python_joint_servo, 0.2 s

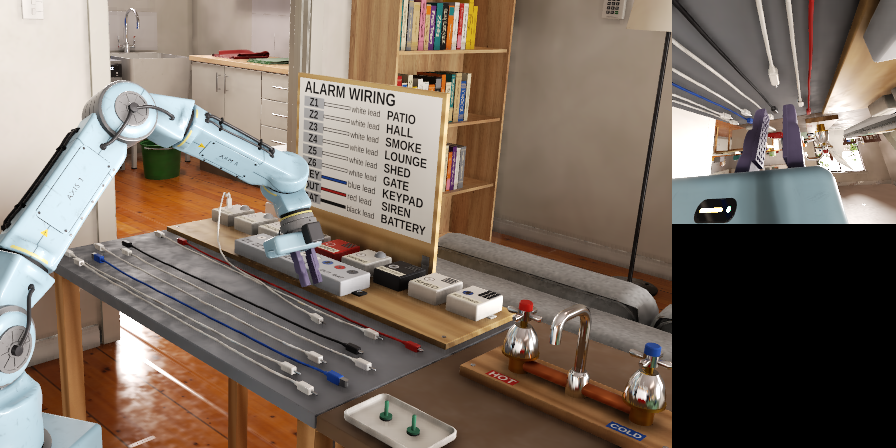R joints 6 42 -35 85 -27 68 73, 517 -344 856, -26 -41 -87, 85 -52 -1, 17. Torso joints 357. Base. Camera -759 -726 1344, 93 25 -28, 27 -96 4
arm.servo_j([0.111, 0.734, -0.614, 1.482, -0.464, 1.192, 1.269])
arm.gripper.move(0.017)
torso.move(0.357)
base.move(0.000, 0.000, 0.000)

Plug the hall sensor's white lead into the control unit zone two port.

arm.servo_j([0.119, 0.747, -0.629, 1.499, -0.445, 1.171, 1.321])
